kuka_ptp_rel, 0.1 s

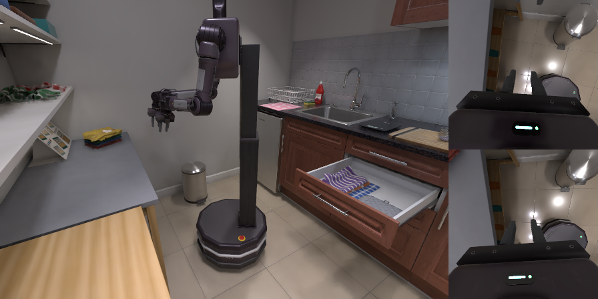R joints 12 -2 -12 78 25 -77 40, 550 -172 926, 22 -5 -98, -77 -62 -14, 32. L joints 8 5 -43 87 -10 -69 3, 454 -56 927, 32 -18 -93, -77 -62 -14, 32. Torso joints 939. Base. Camera -74 1270 1356, 9 -92 -39, -100 -9 -2

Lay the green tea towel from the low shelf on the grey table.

R: PTP_REL {A1 0.03, A2 -0.02, A3 0.06, A4 -0.05, A5 -0.04, A6 0.02, A7 -0.02}
L: PTP_REL {A1 0.04, A2 -0.04, A3 -0.01, A4 -0.07, A5 0.01, A6 0.00, A7 0.00}
SET_base({forward 23.2, left -19.6, turn_left 3.16})
